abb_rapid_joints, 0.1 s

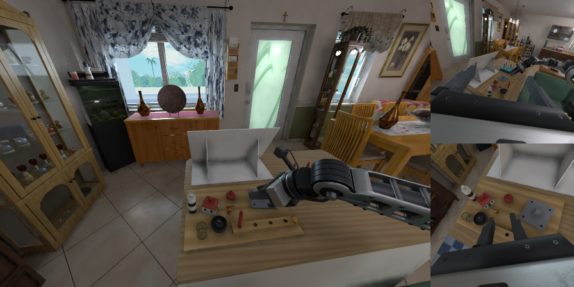R joints 43 73 -47 134 -122 57 32, 431 -206 157, 61 34 -72, 49 -87 0, 33. L joints 27 38 32 121 -65 88 -22, 362 253 399, 41 -91 -7, -91 -40 -5, 110. Torso joints 470. Base. Camera 130 -17 493, 88 -16 -45, -18 -98 0
T_ROB_R: MoveAbsJ [42.6,73.4,-47.1,134.4,-122.4,56.8,31.7], vmax, fine, tool0;
T_ROB_R: g_MoveTo 33.2;
T_ROB_L: MoveAbsJ [26.6,38.4,32.3,120.9,-65.5,88.0,-22.3], vmax, fine, tool0;
T_ROB_L: g_MoveTo 110.0;
Set_torso [470.0];
Set_base [0.0,0.0,0.0];

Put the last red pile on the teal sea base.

T_ROB_R: MoveAbsJ [42.4,68.1,-48.7,136.3,-124.9,58.4,30.1], vmax, fine, tool0;
